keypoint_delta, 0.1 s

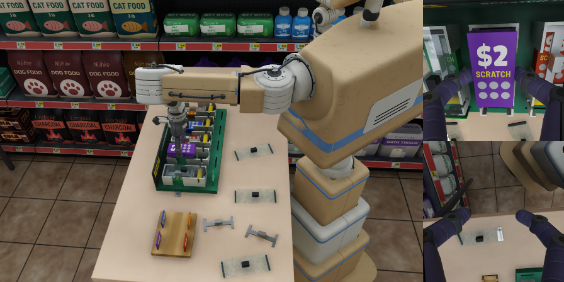R 357 874 1185, 0 100 0, -24 0 -97, 54, tips 0 -36 146, 0 35 146. L -164 962 884, -1 100 -6, 10 6 99, 42, tips 0 30 146, 0 -29 146. Base. Camera 1051, -4 72 69, 100 6 0

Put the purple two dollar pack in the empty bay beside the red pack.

R500500500501500504499500496t500500500i500501500 L500506500499499485502501515t500483495i500524493 B500500500
